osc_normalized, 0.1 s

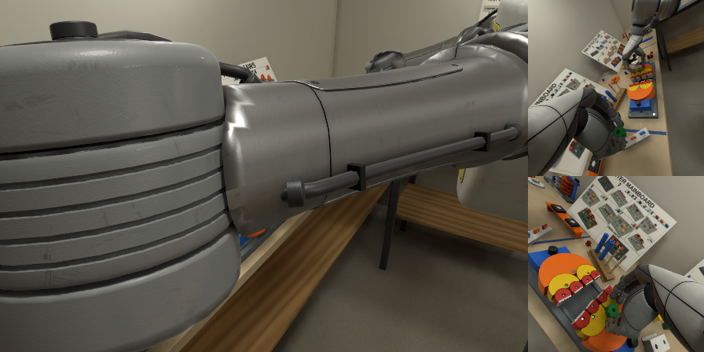R 544 -54 84, 0 -1 -100, 96 27 0, 34, tips 15 26 134, 26 76 135, 7 76 135, -11 44 71. L 519 271 183, 0 0 -100, -58 81 0, 16, tips 16 -33 134, 26 -65 135, 7 -66 135, -11 -47 60. Base. Camera 98 682 533, 47 -76 -45, -85 -53 0

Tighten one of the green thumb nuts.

[-0.003, -0.006, -0.001, 0.002, 0.008, 0.307, 0.35, 0.000, 0.000, 0.000, 0.000, 0.000, 0.000, 0.000, 0.000, 0.000, 0.000, 0.000, 0.000, 0.000, 0.000, 0.000, 0.000, 0.000, 0.000, 0.98, 0.000, 0.000, 0.000, 0.000, 0.000, 0.000, 0.000, 0.000, 0.000, 0.000, 0.000, 0.000, 0.000, 0.000, 0.000]
